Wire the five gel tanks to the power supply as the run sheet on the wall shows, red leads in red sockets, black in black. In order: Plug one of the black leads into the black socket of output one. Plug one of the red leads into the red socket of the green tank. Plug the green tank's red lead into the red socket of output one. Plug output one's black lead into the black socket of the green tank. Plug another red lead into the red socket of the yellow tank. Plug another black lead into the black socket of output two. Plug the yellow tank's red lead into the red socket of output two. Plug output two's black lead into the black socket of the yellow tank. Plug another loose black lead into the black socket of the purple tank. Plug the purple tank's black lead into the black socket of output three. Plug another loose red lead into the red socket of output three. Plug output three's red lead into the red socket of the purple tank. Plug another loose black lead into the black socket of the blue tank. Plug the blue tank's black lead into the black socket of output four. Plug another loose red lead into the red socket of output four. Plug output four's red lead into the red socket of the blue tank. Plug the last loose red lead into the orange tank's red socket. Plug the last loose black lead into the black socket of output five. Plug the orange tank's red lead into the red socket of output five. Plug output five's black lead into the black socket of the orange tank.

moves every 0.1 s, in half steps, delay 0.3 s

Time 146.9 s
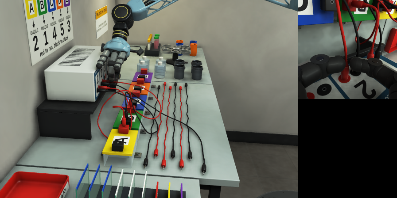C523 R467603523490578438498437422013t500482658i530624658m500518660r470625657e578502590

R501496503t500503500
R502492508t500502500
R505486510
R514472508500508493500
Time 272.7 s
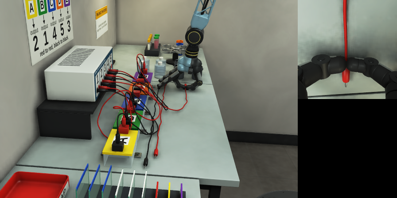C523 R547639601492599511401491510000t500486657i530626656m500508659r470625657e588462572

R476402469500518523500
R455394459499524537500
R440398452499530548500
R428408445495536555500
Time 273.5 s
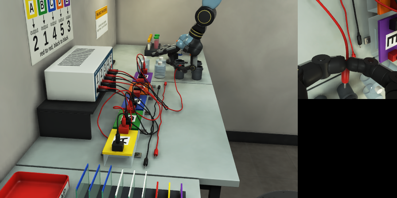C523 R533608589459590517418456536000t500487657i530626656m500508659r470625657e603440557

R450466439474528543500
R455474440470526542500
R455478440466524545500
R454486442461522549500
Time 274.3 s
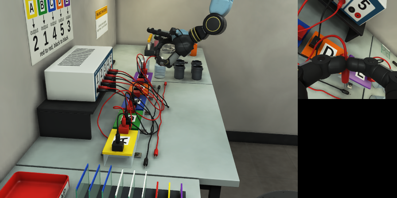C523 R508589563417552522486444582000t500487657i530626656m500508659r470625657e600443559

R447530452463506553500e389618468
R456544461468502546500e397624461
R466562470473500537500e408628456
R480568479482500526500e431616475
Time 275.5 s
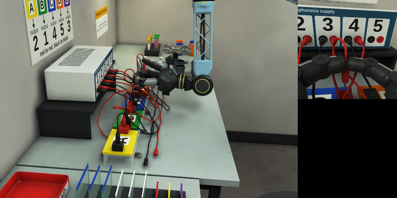C523 R488604545402496519519500598000t500487657i530626656m500508659r470625657e560493554

R504510500
R504510500
R506508501
R506508501
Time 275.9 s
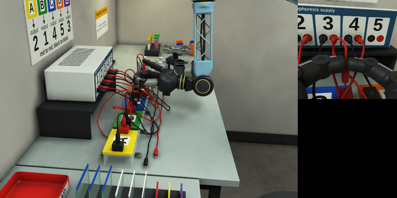C523 R488605545402497519519500598000t500487657i530626656m500508659r470625657e560493554

R503510502
R496510502
R493508503
R495508501
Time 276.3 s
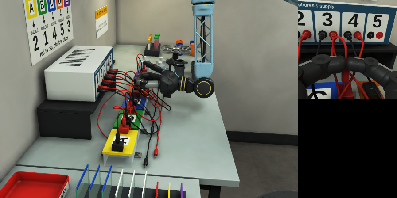C523 R489607545402497519519500598000t500487657i530626656m500508659r470625657e559495554

R496508500
R497508501
R502506501
R506506501
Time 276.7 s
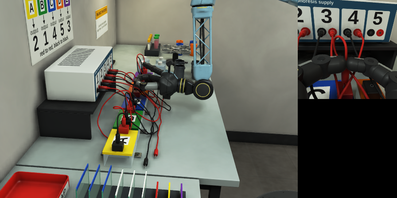C523 R488609545402496519519500598000t500487657i530626656m500508659r470625657e558497555

R510506499
R512506500
R512504500
R510506499
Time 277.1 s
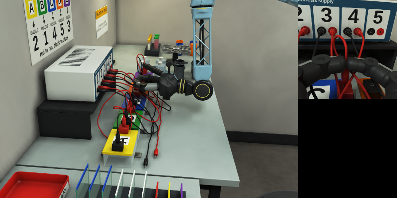C523 R489610545402497519519500598000t500487657i530626656m500508659r470625657e558498555

R507510500r500502498
R503514499
R502518501
R503520499
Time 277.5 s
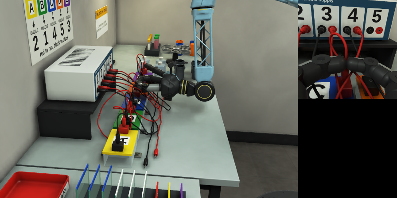C523 R490610545402496519519500598000t500487657i530626656m500508660r470625657e558499555

R503520499
R504518500
hold
R504518500
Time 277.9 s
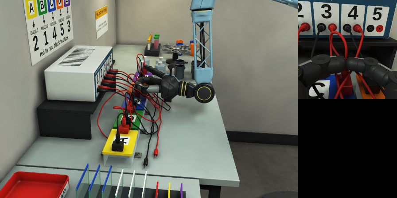C523 R490612545402496519519500598000t500487657i530626656m500507660r470625657e558501555

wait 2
R504514500t500499500i500499501m500505500r500500499
R503510499t500495500m500510500
R503508499t500492501i500499501m500514500r500502498
R502504501t500491501m500511501r500503497
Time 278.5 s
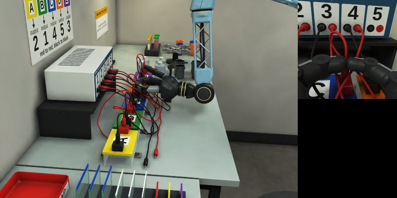C523 R490612545402495519519500598000t500487657i530626656m500507660r470625657e558501555

R501502498t500492501m500504501r500503497
R501500498t500495500m500499500r500504496
Rt500500499m500498500
R504498500t500502500r500505496
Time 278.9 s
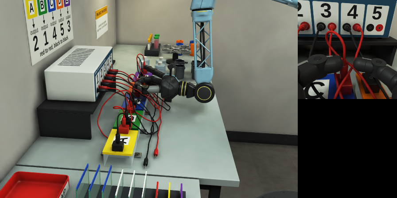C523 R490612546402497519519500598017t500480658i530625657m500520660r470622660e558501556

R510500499
R518498497
R530492493502500497500t500501500r500501499
R543482486505500491500e507470488
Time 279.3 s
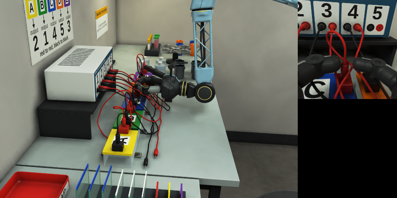C523 R491612545402497519519500598017t500478658i530625657m500518660r470623659e558500556

R560468473509498485500e512438472
R569458460513496475500e524410468
R552456452514490469500e541396487
R529462452512486468500e556396513
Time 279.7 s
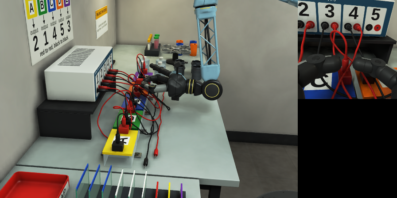C523 R499609543402501519519496598016t500479658i530625657m500518660r470625657e559497555

R517466452511484467500e561392500
R513468447510482464500e564386471
R508470444508482463500e568382453
R506472448507482462500e573388448
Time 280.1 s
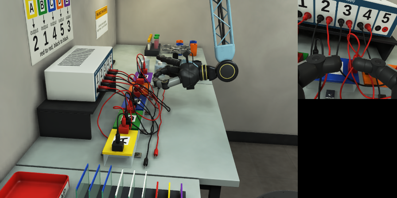C523 R508601533403521513509484598016t500479658i530625657m500518660r470625657e566477552

R511472443505480461500
R516472439503480460500
R521474438503480460500
R529474433502480459500
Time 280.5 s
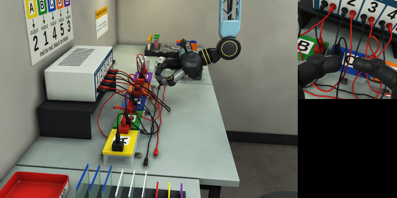C523 R511595519412548500488478597016t500479658i530625657m500518660r470625657e584448541

R537474427503478457500
R548474421504474455500
R556476415506470455500
R557480413511464458500
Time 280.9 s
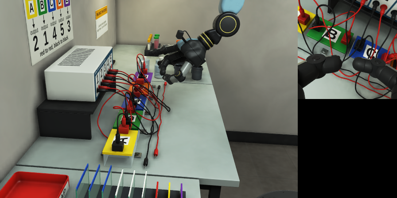C523 R516591506428569491471482594015t500479658i530625657m500518660r470625657e597435533

R555486414517460461500
R546494413522454464500e511490436
R536502410526446464500e488506443
R526516415529442464500e457524451
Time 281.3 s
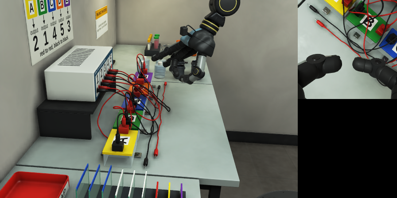C523 R529586488456588483445488583015t500479658i530625657m500518660r470625657e611425522

R517532414529440464500e426542455
R510556422523442465500e406560450
R506580436513452466500e399574439
R505592454508466472500e409578442
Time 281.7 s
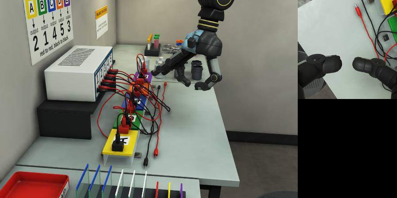C523 R537589467490599492412495547015t500479658i530625657m500518660r470625657e605427507

R502588473501480482500e423570465
R502574489498490492500
R500554500498496496500
R500536500498498499500
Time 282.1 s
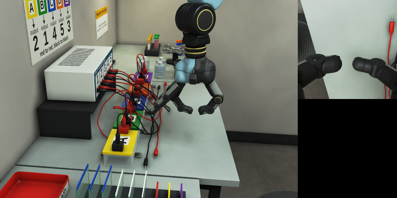C523 R539605457510599499403510522015t500479658i530625657m500518660r470625657e590440498

R500516500
hold
hold
hold
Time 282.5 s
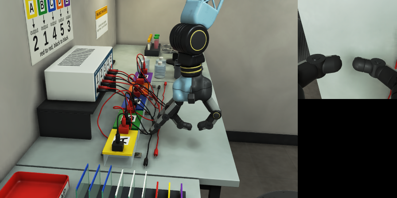C523 R539616456514599498403514519015t500479658i530625657m500518660r470625657e580449495

R500514504
R499530509
R500550512
R502562513
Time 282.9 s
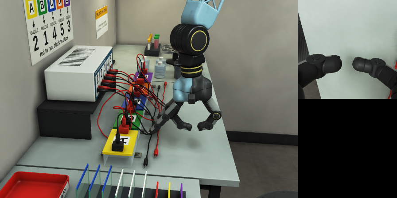C523 R539617457513599498403514519015t500479658i530625657m500518660r470625657e579450495

R502562508
R500554507499498502500
R501542503
R502530501
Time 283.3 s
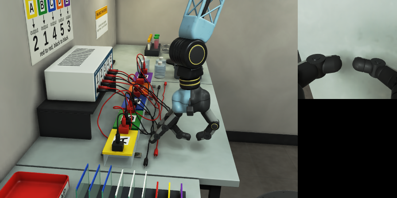C523 R539629459514599498403514519015t500479658i530625657m500518660r470625657e573458494

R505514499500500500500
R514504499i500502498
R523500500
R529500499
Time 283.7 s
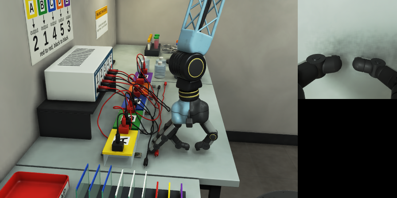C523 R539635460513599498403513518015t500479658i530625656m500518660r470625657e570462493

R532500501
R532500501
R532500501
R531498500
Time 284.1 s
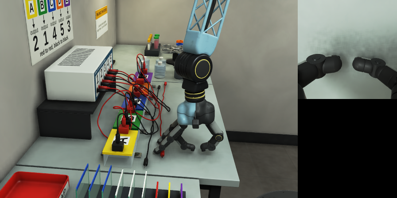C523 R544636459513599498403513518015t500479658i530626656m500518660r470625657e570461492

R519488500
R504476500500502500500i500499501
R495462501501512498500
R493452500501524498500
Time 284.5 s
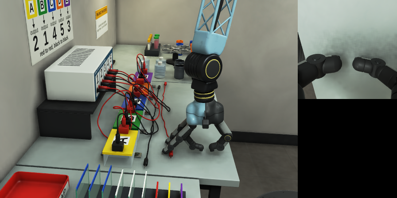C523 R551635459513599498403513518015t500479658i530626656m500518660r470625657e573459490

R489442498502546504500
R487438499502568508500
R491446495498580515500
R495462497494582522500
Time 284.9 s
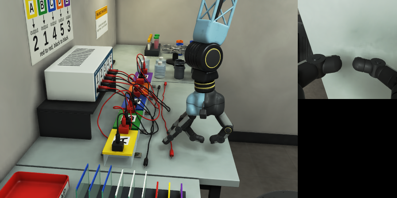C523 R550627459513599497406513531015t500479658i530625657m500518660r470625657e577453491

R495474497492576525500
R493482496494570525500
R489488498498564520500
R484490495500556512500
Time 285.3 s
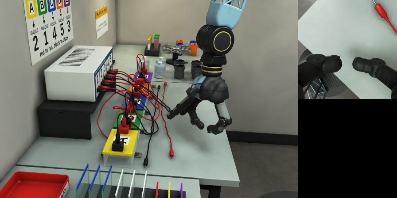C523 R547616459496600491438504579015t500479658i530625657m500518660r470625657e589442487

R479492496502552508500
R476494497501552505500
R473496495502558501500e528518419
R464496497501566494500e524530414
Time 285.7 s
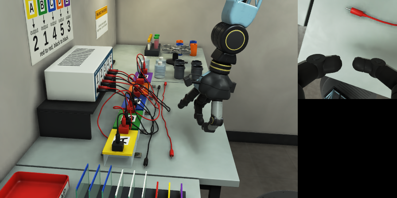C523 R544614458481598495480501598015t500479658i530625657m500518660r470625657e599438475

R455496496498572487500e508536428
R455498496493578481500e486540454
R458502500485582479500e465536484
R464506502478584478500e450532509
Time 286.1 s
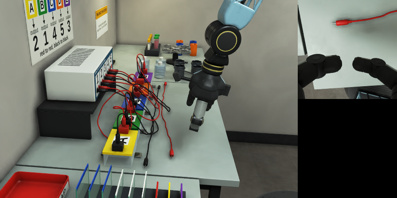C523 R537612458483598505527500596015t500479658i530625657m500518660r470625657e604442459

R470512503477582479500e447532517
R475520503483580482500e456534511
R479530499488572488500e463536499
R482540499494562494500
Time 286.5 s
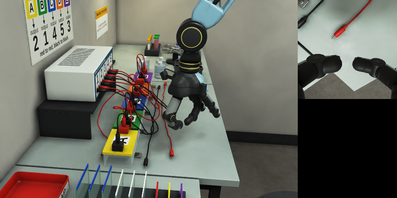C523 R529613457500600498579501561015t500479658i530625657m500518660r470625657e598449454

R488544500499544497500
R495542501501524498500
R500528500500510500500
R502512501
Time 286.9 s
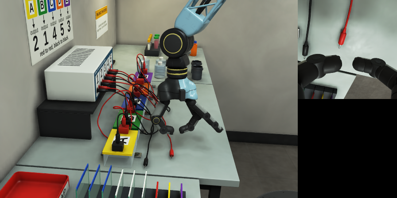C523 R525622457505599490599497512015t500479658i530625657m500518660r470625657e589459452

hold
hold
R499502502500502500500
R496514511500506500500
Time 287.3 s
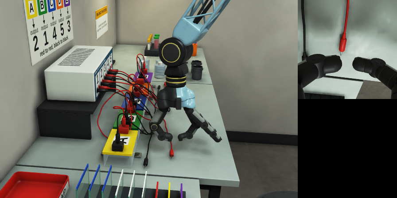C523 R525626457504599490600497507015t500479658i530625657m500518660r470625657e587462451

R493530519500512500500
R491546523500514500500
R492556521500512500500
R496550511
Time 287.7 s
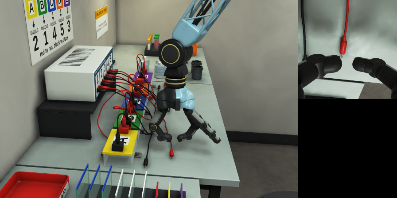C523 R524628459504599490600497504015t500479658i530625657m500518660r470625657e586463452

R499536506499504502500
R499516502499502502500
hold
Rt500500501
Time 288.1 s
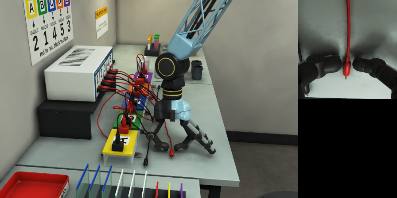C523 R522638462503599490600496497015t500479658i530625657m500518660r470625657e579470453

hold
Rt500501501m500499500
R504504498t500504501m500495501
R505504496
Rt500503501m500496501
Rt500503500m500495500
Rt500505497i500498502m500490494r500497503
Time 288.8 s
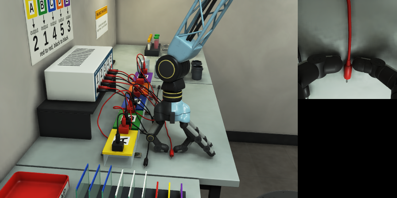C523 R523639462503599489600497496010t500482657i530625657m500515660r470625657e578471453

Rt500512493i500494505m500479487r500494505
Rt500517489i500491508m500473480r500493506
Rt500517490i500492507r500492506
R500502500t500516491i500492506m500476484r500492506
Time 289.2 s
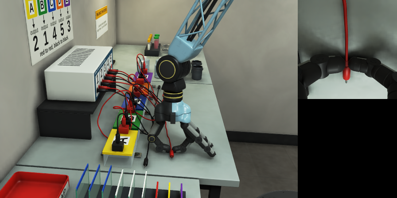C523 R523639461503599489600497496002t500485657i530625657m500511659r470625657e578471453

Rt500514492i500491507m500479486r500492506
Rt500513493i500506495m500479487r500509493
Ri500511490r500513489
Ri500512489
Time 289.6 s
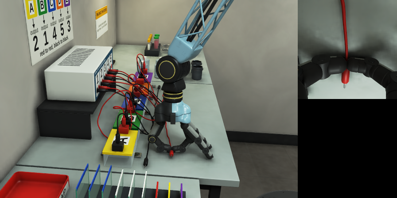C523 R523640461503599489600496496000t500487656i530620661m500508658r470615665e578472453

Ri500509491
Ri500501499r500505495
Ri500497503
Ri500495505
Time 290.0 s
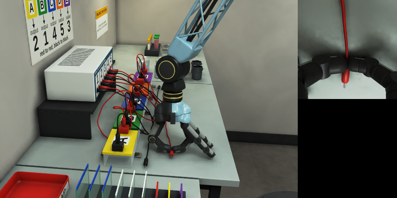C523 R523640462503599489600496496000t500487656i530628654m500508658r470622659e578471453

hold
hold
hold
R499482509501498503500
